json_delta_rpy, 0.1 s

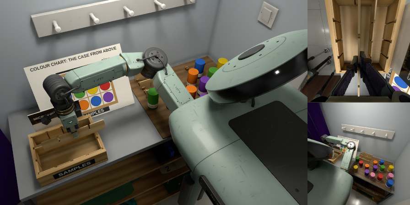R 514 404 917, 1 -2 -100, 100 1 1, 3. Base. Camera -128 406 1709, 60 -32 -73, -45 -89 2

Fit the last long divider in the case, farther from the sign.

{"arm": {"position": {"x": -3.5, "y": 10.1, "z": -2.6}, "rotation": {"roll": 0.1, "pitch": 0.0, "yaw": -0.3}, "grip": 0.00}}
